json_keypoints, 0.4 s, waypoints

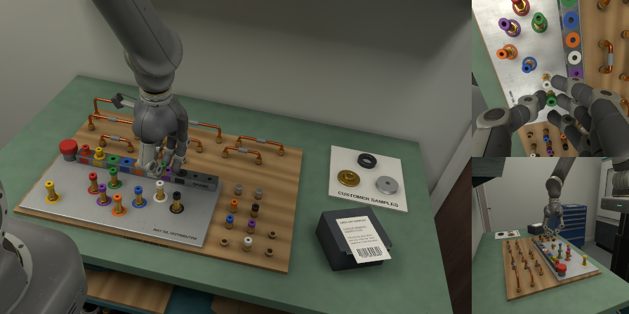R 518 -42 131, 7 -1 -100, 98 -17 7, 12, tips 0 -17 176, 30 9 177, 0 18 178, -30 6 177. Base. Camera -120 -318 758, 75 13 -65, 26 -96 9
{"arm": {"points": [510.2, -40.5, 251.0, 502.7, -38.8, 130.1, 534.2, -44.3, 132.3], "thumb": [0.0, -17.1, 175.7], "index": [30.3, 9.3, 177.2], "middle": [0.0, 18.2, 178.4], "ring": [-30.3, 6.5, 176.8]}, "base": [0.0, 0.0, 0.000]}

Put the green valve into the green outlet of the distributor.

{"arm": {"points": [552.3, 73.0, 235.2, 550.4, 74.0, 114.8, 568.1, 64.7, 116.1], "thumb": [0.0, -14.4, 174.8], "index": [30.3, 9.4, 177.2], "middle": [0.0, 13.5, 176.7], "ring": [-30.3, 7.3, 177.5]}}
